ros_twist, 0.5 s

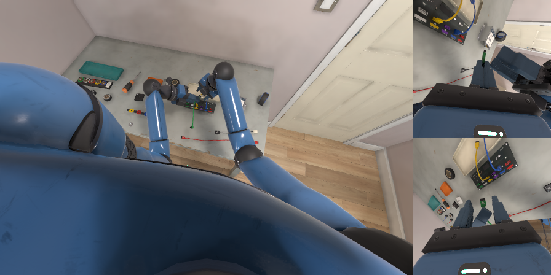R 539 221 203, 17 45 -88, -30 -82 -48, 44. L 507 244 184, 48 -64 -60, 25 -56 79, 4. Camera 85 22 797, 37 14 -92, 37 -93 0

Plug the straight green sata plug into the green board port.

right_twist: {linear: {x: -0.008, y: -0.021, z: 0.040}, angular: {x: 0.00, y: 0.00, z: 0.00}}
right_gripper: {position: 0.044}
left_twist: {linear: {x: 0.000, y: 0.000, z: 0.000}, angular: {x: 0.00, y: 0.00, z: 0.00}}
left_gripper: {position: 0.000}
